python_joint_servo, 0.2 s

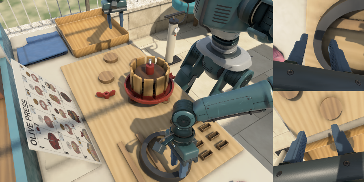R joints 112 73 -109 116 -83 89 -37, 390 -331 221, 0 0 -100, 98 -18 0, 47. L joints 96 48 -123 86 -102 66 34, 527 363 77, 13 26 -96, -15 -95 -28, 40. Torso joints 422. Base. Camera 768 524 694, -35 -61 -71, -86 51 -1
right.servo_j([1.960, 1.266, -1.909, 2.028, -1.452, 1.548, -0.654])
right.gripper.move(0.047)
left.servo_j([1.684, 0.836, -2.140, 1.507, -1.774, 1.158, 0.589])
left.gripper.move(0.040)
torso.move(0.422)
base.move(0.000, 0.000, 0.000)

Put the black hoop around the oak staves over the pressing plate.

left.servo_j([1.630, 0.825, -2.141, 1.461, -1.795, 1.101, 0.585])
